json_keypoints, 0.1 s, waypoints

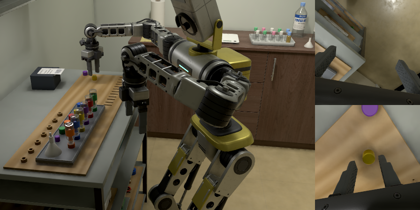R 305 -610 923, 0 0 -100, -83 -56 0, 40. L 362 179 1061, 0 0 -100, 0 100 0, 110. Base. Camera 687 1117 1607, -35 -82 -45, -92 38 1
{"right": {"points": [305.7, -609.8, 1043.3, 330.5, -592.9, 923.3, 280.5, -626.5, 923.3]}, "left": {"points": [362.0, 179.3, 1180.9, 362.0, 244.2, 1060.8, 362.1, 114.2, 1060.9]}, "base": [0.0, 0.0, 0.000]}

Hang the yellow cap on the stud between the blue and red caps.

{"right": {"points": [305.4, -611.0, 1042.8, 330.3, -594.5, 922.8, 280.0, -627.8, 922.9]}, "left": {"points": [361.3, 179.7, 1180.8, 361.3, 244.7, 1060.8, 361.3, 114.7, 1060.8]}, "base": [0.0, 0.0, 0.001]}
